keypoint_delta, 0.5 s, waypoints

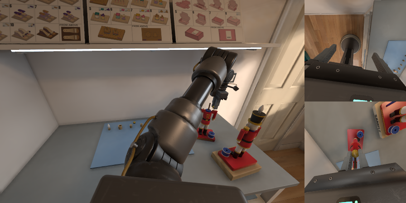R 407 380 654, 0 100 1, 2 1 -100, 20. L -403 133 -32, 0 100 0, 9 0 100, 110. Base. Head -85 28. Camera 636, 0 47 88, 100 0 0

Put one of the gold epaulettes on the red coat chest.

R499515500502501479501500519 L499500501 B501500500
